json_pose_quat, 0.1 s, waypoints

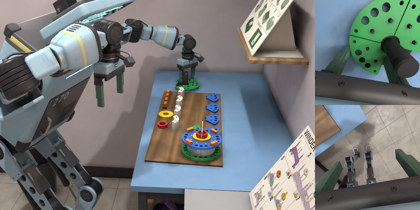R 410 -175 313, 0 0 -100, 0 -100 0, 110. L 319 771 23, -1 0 -100, -46 -89 1, 69. Base. Camera 1046 -1215 841, -38 83 -42, 91 41 0
{"right": {"position": [0.410, -0.175, 0.313], "rotation": [0.000, -1.000, 0.000, 0.000], "gripper": 0.110}, "left": {"position": [0.319, 0.771, 0.023], "rotation": [0.003, 0.972, -0.234, -0.004], "gripper": 0.069}, "base": [0.000, 0.000, 0.000]}

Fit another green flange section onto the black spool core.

{"right": {"position": [0.411, -0.174, 0.313]}, "left": {"position": [0.319, 0.771, 0.022], "rotation": [0.003, 0.974, -0.227, -0.004], "gripper": 0.064}}
